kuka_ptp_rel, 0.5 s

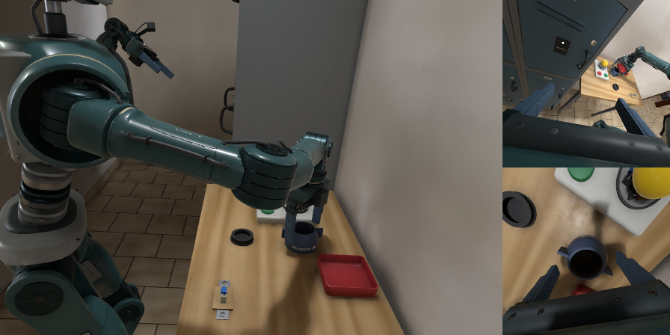R joints 78 40 -89 83 -99 82 -67, 523 -219 914, 0 0 -100, 93 37 0, 101. L joints -25 56 72 128 -65 89 -1, 308 366 1190, 60 -58 -55, -51 -81 29, 110. Torso joints 444. Base. Camera 67 -835 1386, 40 83 -40, 91 -41 7

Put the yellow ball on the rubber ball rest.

R: PTP_REL {A1 3.35, A2 -0.99, A3 5.96, A4 4.21, A5 1.58, A6 0.63, A7 36.75}
L: PTP_REL {A1 0.00, A2 0.06, A3 -0.05, A4 -0.02, A5 -0.02, A6 -0.04, A7 0.02}
